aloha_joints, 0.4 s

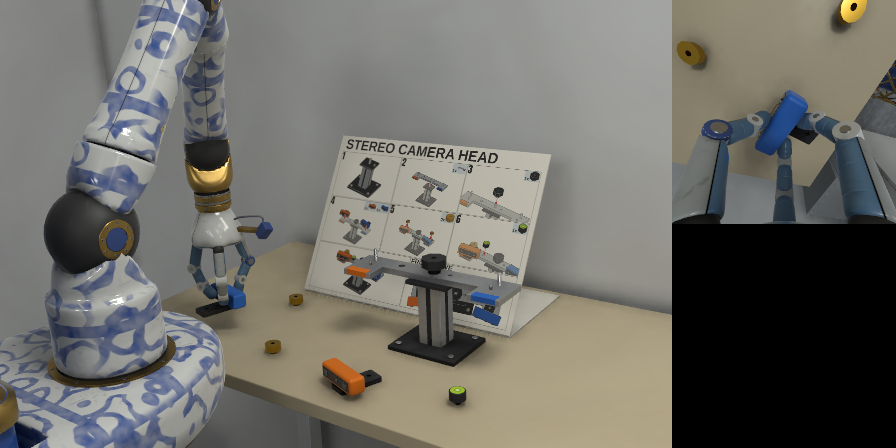R joints 6 30 34 125 -32 33 -115, 400 146 64, 0 0 -100, -97 24 0, 31, tips 0 -26 147, 19 13 146, -19 12 146. Torso joints 536. Base. Camera -533 -855 603, 74 60 -30, 61 -79 -7
[0.098, 0.532, 0.588, 2.183, -0.552, 0.573, -1.999, 0.22, 0.000, -0.026, 0.147, 0.019, 0.013, 0.146, -0.019, 0.012, 0.146, 0.536, 0.000, 0.000, 0.000]

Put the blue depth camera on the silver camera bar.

[0.341, 0.325, 0.585, 2.185, -0.272, 0.706, -1.910, 0.12, 0.000, -0.018, 0.144, 0.016, 0.008, 0.144, -0.016, 0.007, 0.144, 0.536, 0.000, 0.000, 0.000]
